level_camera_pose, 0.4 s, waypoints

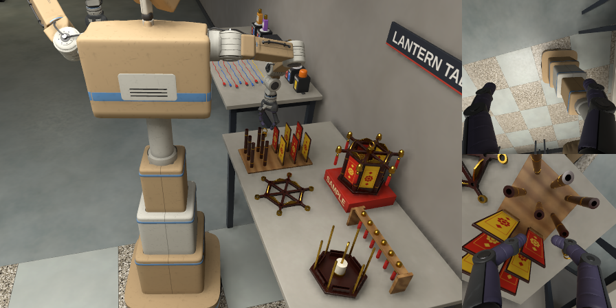R 207 1030 1552, 0 100 0, -75 0 66, 36, tips 0 -27 146, 0 26 147. L -559 659 1595, 0 100 0, 100 0 3, 126, tips 0 75 146, 0 -74 147. Base. Camera 1231, 1 62 79, 100 -2 0
R552757638500600500425500566036t500500500i500500500 L360665649500600500600500503126t500500500i500500500 B500500500

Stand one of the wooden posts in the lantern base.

B517509506
